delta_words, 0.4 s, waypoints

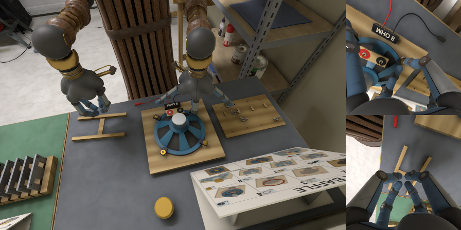R -314 518 387, 0 100 0, -30 0 -95, 17, tips 0 -18 179, 18 0 179, 0 18 178, -18 0 179. L 62 555 416, 0 100 0, 5 0 100, 12, tips 0 16 178, 146 0 157, 0 -16 179, -145 0 159. Base. Camera 621, -3 83 56, 100 4 0

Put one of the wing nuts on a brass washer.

R right 0t500500500i500500500m500500500r500500500 L right 52 up 42 near 7 cw 3 close 1t500500500i499500501m500500500r499500499 B500500500
